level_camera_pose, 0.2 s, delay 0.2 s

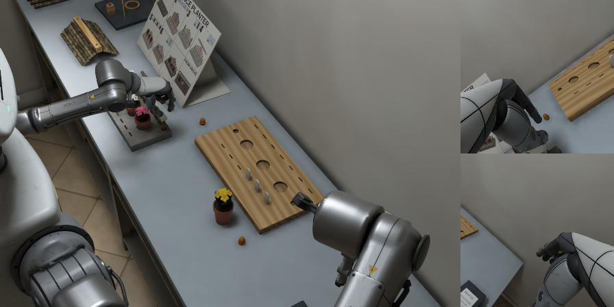R 244 812 520, 0 100 0, 79 0 61, 104, tips 9 -10 133, 25 112 135, 7 113 135, -11 113 131. L -174 1174 1269, 16 98 10, -85 19 -50, 6, tips 16 -35 134, 17 -66 136, 7 -47 80, -11 -43 71. Base. Camera 1327, 2 73 68, 100 -2 0
R561703380500600500579500561104t500500500i500500500m500500500r500500500 L456794567516598510415519450006t500500500i500500500m500500500r500500500 B500500500

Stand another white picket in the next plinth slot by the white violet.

L478794554515599509415517451005t500501499r500499500
